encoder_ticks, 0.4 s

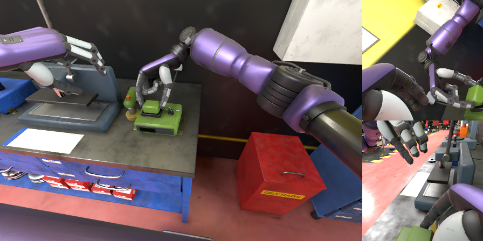R joints 91 -11 -78 35 128 -88 -31, 684 227 128, -61 1 -79, 0 100 1, 41, tips 26 38 218, 26 130 219, 11 78 110, -18 75 98, -39 74 89. L joints -18 76 48 139 87 -48 -4, 598 430 281, 55 -14 -82, -58 65 -50, 90, tips 26 -24 218, 41 -140 219, 11 -141 220, -17 -70 116, -37 -68 104. Torso joints 413. Camera 140 12 554, 72 10 -69, 14 -99 0
3078,1927,1159,2452,3508,1051,1695,41,26,38,218,26,130,219,11,78,110,-18,75,98,-39,74,89,1844,2908,2597,3634,3038,1496,2000,90,26,-24,218,41,-140,219,11,-141,220,-17,-70,116,-37,-68,104,413

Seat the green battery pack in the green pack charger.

3071,1924,1156,2447,3500,1055,1688,26,30,77,208,31,95,211,11,78,110,-18,76,98,-38,74,89,1844,2907,2597,3634,3038,1496,1999,90,26,-24,218,42,-139,220,11,-141,220,-17,-70,116,-37,-68,104,413
